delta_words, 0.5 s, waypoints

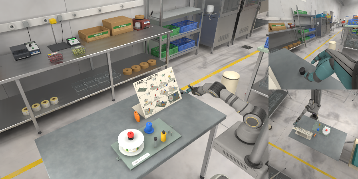R 431 1026 1493, -61 66 44, 59 0 81, 21, tips 12 16 104, 13 62 105, 6 37 62. Base. Camera 1062, -2 55 83, 100 4 0

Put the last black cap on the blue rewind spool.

R left 25 down 26 away 19 tipaway 0 open 1t500500500i500500500m500500499 B500500500
